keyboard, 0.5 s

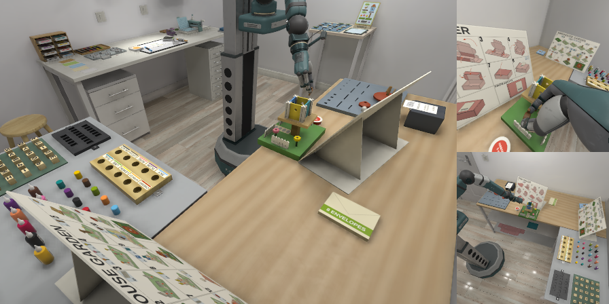R 306 386 881, 42 90 -11, -44 10 -89, 6, tips 16 31 125, 16 60 126, 7 44 67. Base. Camera 1357, -1 62 79, 100 2 0

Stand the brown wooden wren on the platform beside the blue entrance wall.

> a25 r18 s19 i5 e17 l10 x6
